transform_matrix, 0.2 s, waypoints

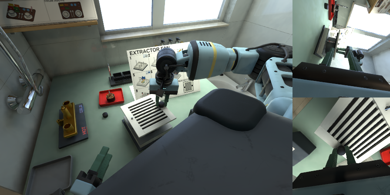R 375 -368 126, 0 0 -100, 65 76 0, 26. L 319 -69 125, 58 -81 1, -1 1 100, 45. Base. Head -39 43. Camera 93 -52 556, 57 -46 -69, -63 -78 0
right matrix: -0.759 0.652 0.002 0.375 0.652 0.759 0.000 -0.368 -0.002 0.002 -1.000 0.126; gripper: 0.026
left matrix: 0.812 -0.011 0.584 0.319 0.584 0.006 -0.812 -0.069 0.005 1.000 0.012 0.125; gripper: 0.045
base: 0.000 0.000 0.000
head: -0.678 0.757

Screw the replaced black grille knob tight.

right matrix: -0.380 0.925 0.000 0.374 0.925 0.380 0.003 -0.367 0.003 0.001 -1.000 0.127; gripper: 0.000
left matrix: 0.811 -0.013 0.584 0.319 0.584 0.007 -0.811 -0.069 0.006 1.000 0.013 0.126
